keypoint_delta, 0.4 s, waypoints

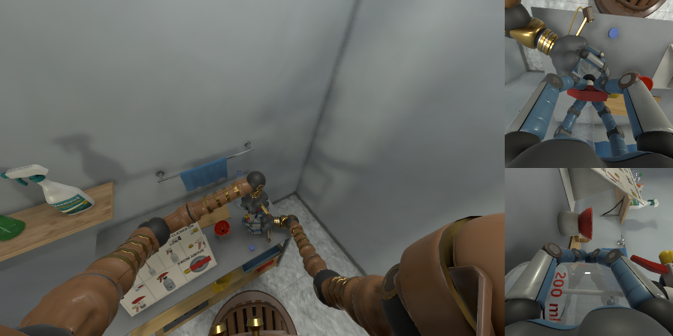R -51 953 447, -100 7 4, -1 -69 72, 5, tips 0 -19 174, 6 -4 173, -5 6 174, -20 2 172. L 12 827 445, -1 100 5, -21 4 -98, 31, tips 0 26 177, 23 5 176, -4 -25 177, -26 -4 177. Base. Camera 1038, 0 73 68, 100 0 0

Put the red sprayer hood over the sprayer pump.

R500500500502590405498409595t500438505i575505506m505574506r439498507 L500500500499500495501499506t500503500i503499500m500497500r497500500 B500500500
